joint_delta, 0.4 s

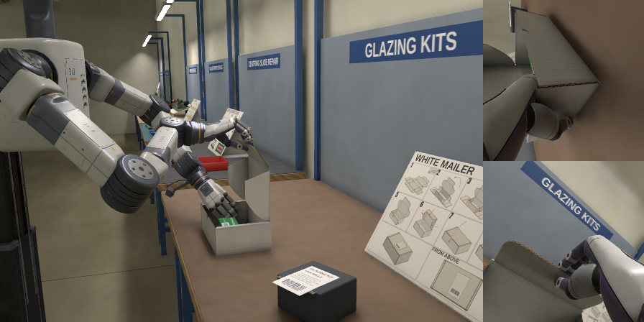R joints 46 15 -74 109 -30 -72 73, 572 76 280, 73 16 -66, 64 15 75, 0, tips 15 38 124, 22 51 125, 4 52 125, -13 52 123, -28 54 110. L joints 54 53 -100 105 6 -27 11, 507 181 22, 57 20 -80, -23 97 8, 4, tips 15 -37 124, 22 -55 125, 4 -56 124, -13 -55 121, -28 -54 109. Torso joints 848. Base. Camera 522 -1240 480, 2 98 -18, 100 -3 -3

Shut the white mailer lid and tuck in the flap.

R434509430396177553725500t501513496i498491497m501496498r501495498l501496499 L498495498491502505501496t505473488i499511496m500506497r501504498l501500500 T499 B500500500
